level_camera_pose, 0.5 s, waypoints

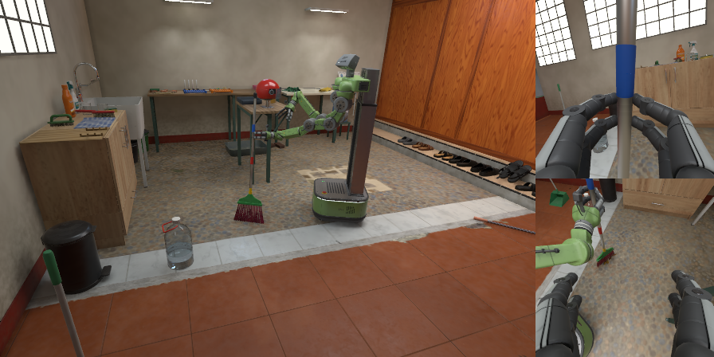R 149 549 2704, -55 74 -39, -58 0 82, 126, tips 18 -74 147, 18 74 147, -18 74 147, -18 -74 147. L -100 624 2376, -86 -14 -49, -51 16 84, 14, tips 18 15 146, 18 -15 146, -18 -15 146, -18 15 145. Base. Camera 1347, 1 39 92, 100 -2 0
R537637926445574461442500582126t500500500i500500500m500500500r500500500 L475656844414486451449516584014t500500500i500500500m500500500r500500500 B500500500

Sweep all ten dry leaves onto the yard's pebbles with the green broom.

R537637926446574461442500582126t500499500i500501500m500501500 L475656844414486451449516584000t500473486i501538476m501536479r501466480 B498481500
